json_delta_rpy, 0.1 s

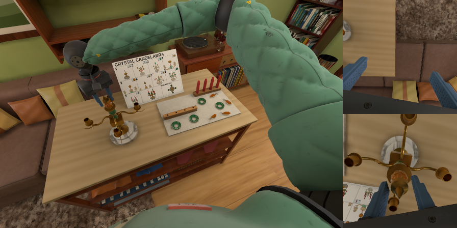R 613 166 280, 0 0 -100, -59 80 0, 40. L 538 598 556, 0 0 -100, 0 100 0, 110. Base. Head -9 50. Camera 137 -63 707, 63 -8 -78, -16 -99 -3

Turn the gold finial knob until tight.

{"right": {"grip": 0.00}}
